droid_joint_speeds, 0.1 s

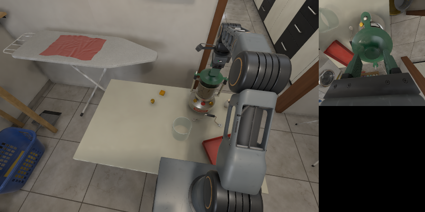R joints 1 41 69 0 70 -87, 621 -12 301, 0 0 -100, 100 -7 0, 56. Torso joints 576. Base. Camera 11 177 812, 56 8 -83, 15 -99 0

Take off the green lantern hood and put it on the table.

[0.03, 0.07, 0.06, 0.09, -0.12, 0.02, 0.41, 0.000, 0.000, 0.000, 0.00]
